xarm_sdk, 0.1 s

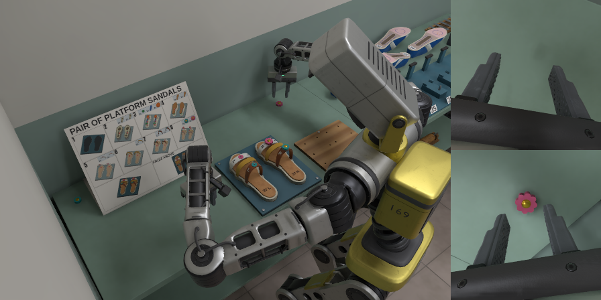R 577 -367 54, 0 0 -100, 79 61 0, 40. L 400 280 100, 0 0 -100, 18 98 0, 56. Base. Camera -152 787 1060, 48 -53 -70, -76 -65 -3
right.set_servo_cartesian([577.0, -367.0, 54.5, 180.0, 0.1, 127.6])
right.set_gripper_position(311)
left.set_servo_cartesian([399.8, 280.1, 99.8, 179.9, 0.0, 169.9])
left.set_gripper_position(436)
base.move(0.0, 0.0, 0.0)

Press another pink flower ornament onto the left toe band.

right.set_servo_cartesian([577.2, -366.6, 44.9, 180.0, 0.1, 127.6])
left.set_servo_cartesian([399.8, 280.0, 99.8, 179.9, 0.1, 169.9])
base.move(-0.3, 0.0, 0.0)
